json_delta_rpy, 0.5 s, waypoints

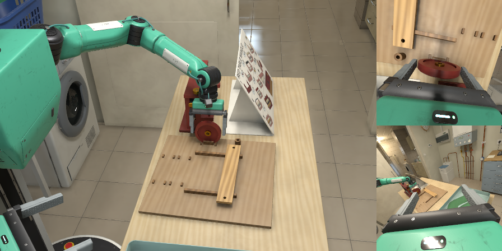R 429 -427 446, 69 71 -16, 70 -70 -11, 110. L 579 338 67, -1 -24 -97, -100 6 0, 110. Base. Camera 737 -846 984, -15 79 -60, 99 14 -7

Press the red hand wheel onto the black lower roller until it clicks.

{"right": {"position": {"x": 0.1, "y": 0.2, "z": 0.0}}, "left": {"position": {"x": 0.3, "y": 0.8, "z": 0.2}, "rotation": {"roll": 0.0, "pitch": 0.1, "yaw": -0.5}, "grip": 0.80}, "base": {"forward": 0.0, "left": -0.2, "turn_left": 0.0}}
